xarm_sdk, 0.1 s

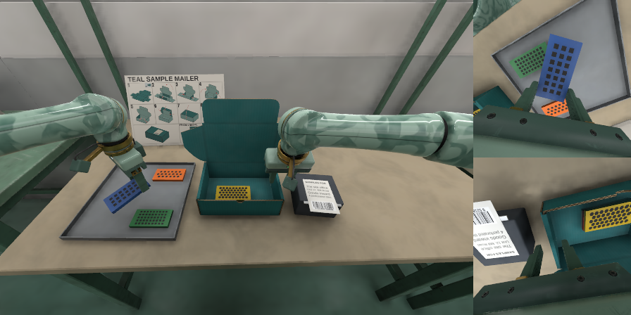R 540 -128 899, 25 0 -97, -1 100 0, 38. L 522 282 906, 0 0 -100, 64 77 1, 55. Base. Head 0 41. Camera 194 0 1282, 76 0 -66, 0 -100 0
right.set_servo_cartesian([540.4, -128.0, 898.6, -179.8, 14.3, -179.5])
right.set_gripper_position(294)
left.set_servo_cartesian([522.1, 281.8, 905.9, 179.7, -0.1, 140.0])
left.set_gripper_position(422)
base.move(0.0, 0.0, 0.0)
head.move(0.1, 40.9)

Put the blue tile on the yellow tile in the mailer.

right.set_servo_cartesian([535.3, -136.8, 932.6, -180.9, 8.9, -168.6])
right.set_gripper_position(317)
left.set_servo_cartesian([527.6, 226.2, 920.5, 179.7, -0.1, 124.6])
left.set_gripper_position(341)
head.move(-0.1, 41.0)
